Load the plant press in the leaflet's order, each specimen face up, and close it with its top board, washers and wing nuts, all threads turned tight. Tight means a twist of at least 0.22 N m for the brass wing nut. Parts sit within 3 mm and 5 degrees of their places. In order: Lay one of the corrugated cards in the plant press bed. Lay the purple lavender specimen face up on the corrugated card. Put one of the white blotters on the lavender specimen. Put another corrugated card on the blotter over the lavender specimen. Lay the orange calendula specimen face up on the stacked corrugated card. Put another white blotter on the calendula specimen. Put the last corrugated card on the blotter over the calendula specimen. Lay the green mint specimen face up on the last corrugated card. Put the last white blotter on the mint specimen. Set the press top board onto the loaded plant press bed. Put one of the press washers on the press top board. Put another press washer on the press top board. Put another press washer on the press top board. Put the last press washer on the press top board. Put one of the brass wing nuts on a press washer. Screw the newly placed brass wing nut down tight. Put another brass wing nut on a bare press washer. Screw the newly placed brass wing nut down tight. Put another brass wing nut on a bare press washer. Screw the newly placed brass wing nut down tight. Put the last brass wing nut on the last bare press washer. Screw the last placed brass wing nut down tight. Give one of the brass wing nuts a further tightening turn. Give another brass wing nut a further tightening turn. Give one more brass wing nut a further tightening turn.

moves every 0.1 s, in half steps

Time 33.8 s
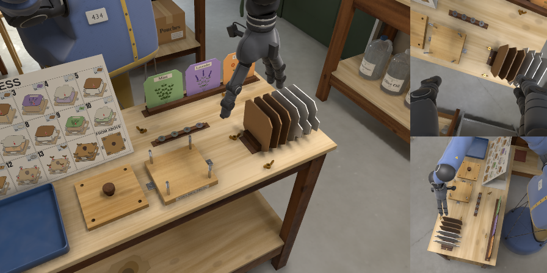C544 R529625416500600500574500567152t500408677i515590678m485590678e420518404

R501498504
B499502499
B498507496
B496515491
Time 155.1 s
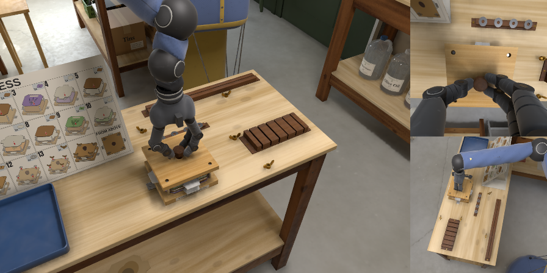C544 R482662404503600500590498544019t500480676i515522677m485521678e415554491

R502508502
R500506502
R501506504
R501506504
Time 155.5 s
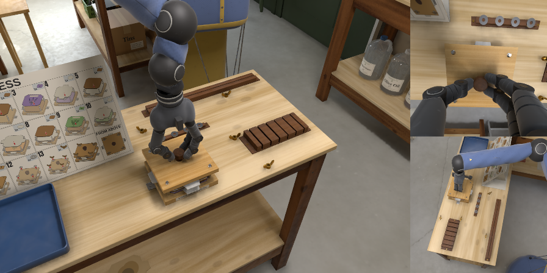C544 R482665404503600500590498544019t500480676i515522677m485521678e414555491

R503506504
R502506502
R503504504
R501502504
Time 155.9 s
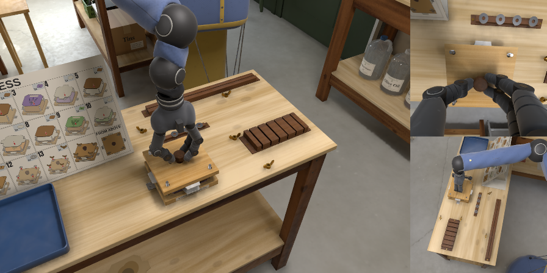C544 R482666404503600500590498544019t500480676i515522677m485521678e414557491

R500496502
hold
R503496504
hold
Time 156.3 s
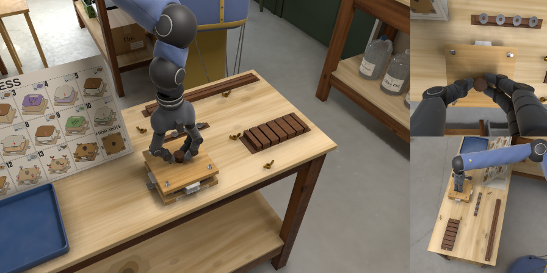C544 R482666404503600500590498544019t500480676i515522677m485521678e414557491

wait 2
Rt500517493i500487495m500487495
Rt500510498i500494499m500493499
Rt500482508i500515505m500515505
R500498502t500449507i500541507m500547506
Rt500439501i500561501m500554503
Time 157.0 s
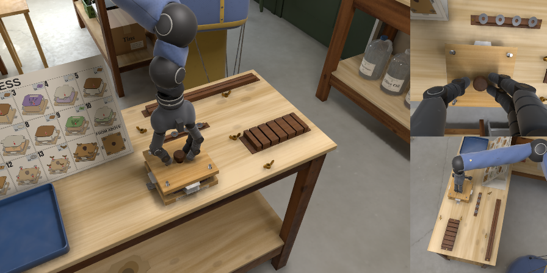C544 R482666404503600499590498544057t500459684i515539683m485539684e414557491

Rt500454495i500541498m500549495
Rt500475493i500527494m500529493
Rt500488496i500514496m500516495
Rt500493497
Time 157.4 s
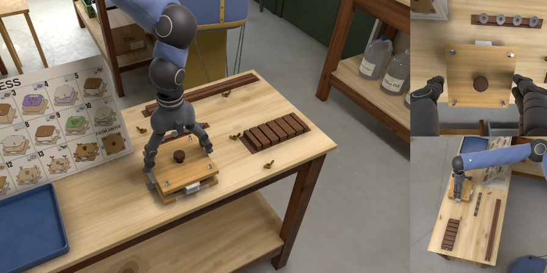C544 R482667403503600500590498544152t500412678i515586680m485588679e414557490

R503494504t500501498i500500498m500498499
R503488504t500510499i500490499m500489499
R503478504t500511499i500490499m500489499
R501464504t500511499i500490499m500490499
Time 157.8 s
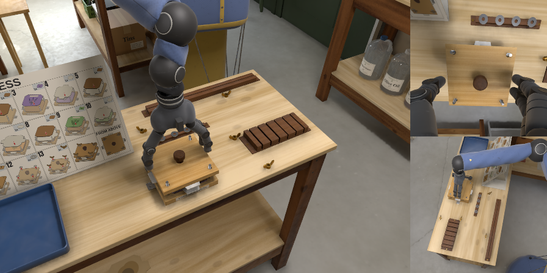C544 R482665404503600500590497544138t500419677i515580679m485579678e414556491

R501452506t500508500i500489500m500489500
R504448514t500506500i500488500m500488500
R508454523t500505500i500488500m500488500
R510470535500500502500t500506500i500489500m500488500
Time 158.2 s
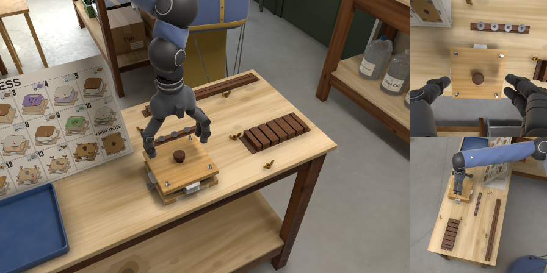C544 R483655406503600499590498544115t500428677i515566678m485565678e413551493

R511486543t500507500i500488500m500488500
R514500548t500508500i500488500m500488500e489492506
R514506552t500509500i500488500m500488499e493484507
R515510554t500509500i500488494m500488494e493482509
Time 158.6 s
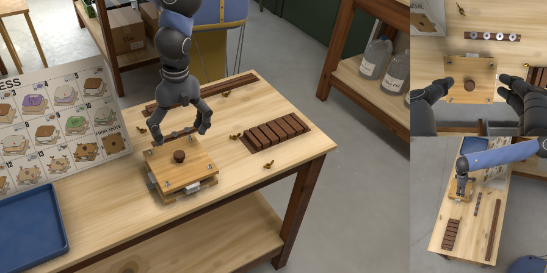C544 R485655415502600499590498544091t500437677i515551678m485551678e410547495

R515514554500500502500t500509500i500488489m500488488e491492506
R514516552t500509500i500487483m500487484e488504502
R514518552t500510499i500489488m500489489e486508500
R512520551t500512491i500490493m500490494
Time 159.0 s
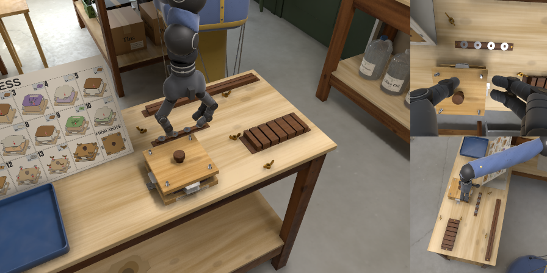C544 R488659426501600499590500544061t500449676i515533662m485533662e407546497

R514518550t500512486i500490498m500491498
R514522550t500512485i500495500m500494500
R514524548t500511490i500496500m500496500
R512526547t500508495i500498500
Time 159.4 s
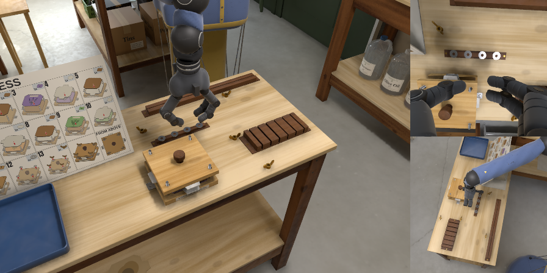C544 R491664436501600499590499544036t500466660i515525660m485525660e403548497

R512524547t500506499
R514526548502500502500t500505500
R513528546e501512494
R513530544t500504499i500499499m500498499e501514494
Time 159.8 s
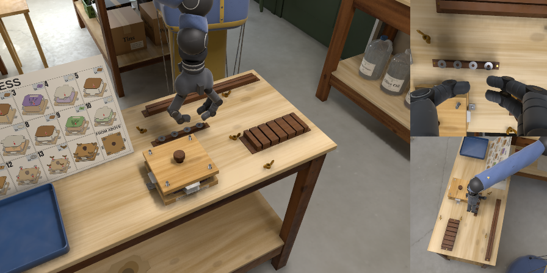C544 R493670445500600500590500544028t500473658i515524660m485524660e402550496

R511530541t500502500i500499500m500499500e497518494
R510532537i500498499m500498499e499522492
R509530529i500500501m500500501
R507522521500500500500m500501500
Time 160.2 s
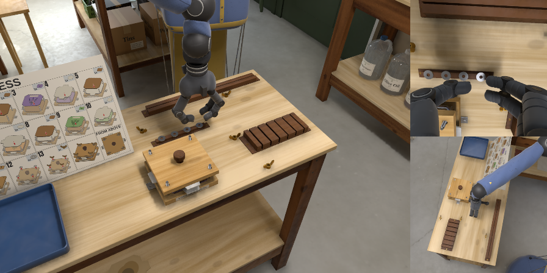C544 R495677452500600500590500544025t500475658i515523660m485523660e402553495

R504514514
R501506508
R501500504
hold
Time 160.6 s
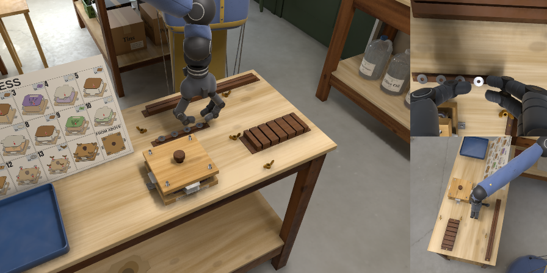C544 R496680453500600500590500544026t500475658i515523660m485524660e402555495

hold
hold
R502506502
R502514500
R500522500500502502500
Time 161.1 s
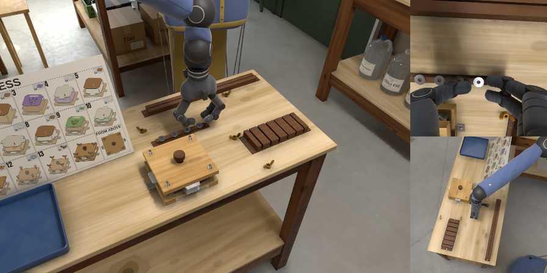C544 R496681453500600500590500544026t500475658i515523660m485524660e402556494

R500520500
R502516502
R502508502
hold
